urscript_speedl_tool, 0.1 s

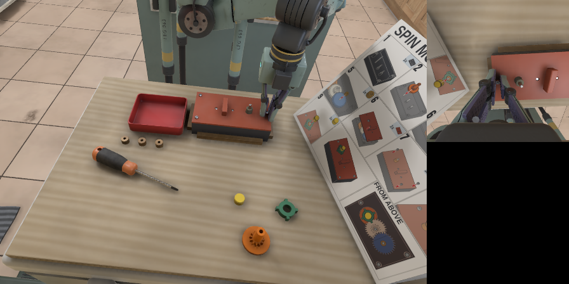R 162 435 460, 0 100 0, -99 0 14, 8. Base. Camera 516, 5 78 63, 100 -7 0

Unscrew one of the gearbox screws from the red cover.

speedl(in_tool([0.002, -0.004, 0.002, 0.01, 0.00, -0.34]), a=5)
rq_move(255)
set_base([0.000, 0.000, 0.00])
